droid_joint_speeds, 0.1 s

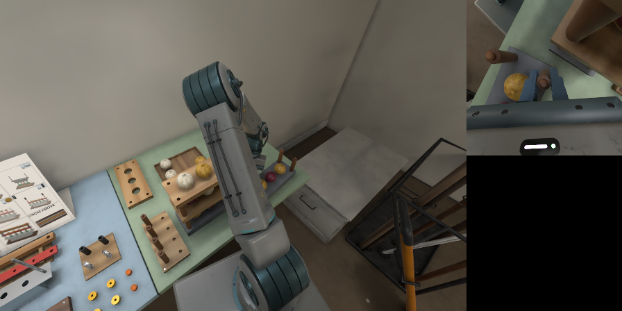R joints -6 44 -39 115 36 57 164, 419 -141 94, -26 22 -94, 65 76 0, 18. Torso joints 560. Base. Camera -4 117 771, 62 -28 -73, -41 -91 0

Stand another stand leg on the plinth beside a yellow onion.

[0.02, 0.04, 0.02, 0.00, 0.03, -0.03, -0.02, 0.92, 0.000, 0.000, 0.000, 0.00]
